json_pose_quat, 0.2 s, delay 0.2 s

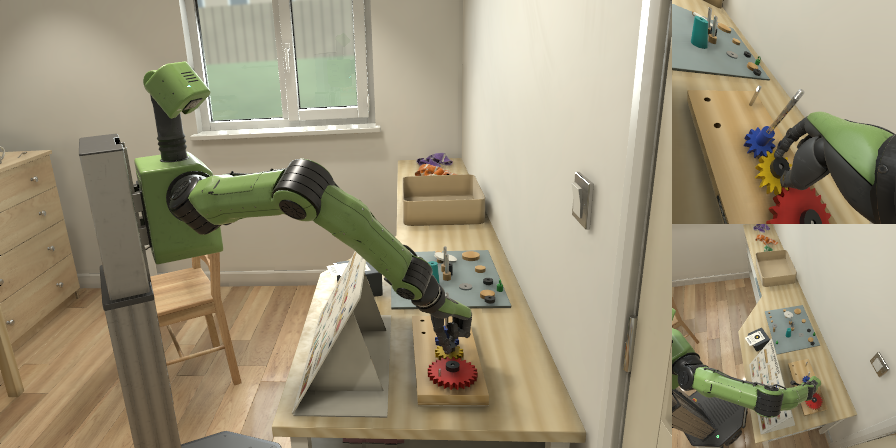R 514 -480 67, 1 1 -100, 100 10 1, 4, tips 3 35 124, 26 63 125, 7 45 69, -10 42 61. Base. Camera -103 -1413 737, 35 88 -32, 92 -39 -6
{"arm": {"position": [0.514, -0.480, 0.067], "rotation": [0.001, -0.671, -0.741, -0.007], "gripper": 0.004, "thumb": [0.003, 0.035, 0.124], "index": [0.026, 0.063, 0.125], "middle": [0.007, 0.045, 0.069], "ring": [-0.010, 0.042, 0.061]}, "base": [0.000, 0.000, 0.000]}

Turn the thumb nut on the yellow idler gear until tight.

{"arm": {"position": [0.515, -0.480, 0.067], "gripper": 0.000, "thumb": [0.019, 0.047, 0.119], "index": [0.018, 0.051, 0.121]}}
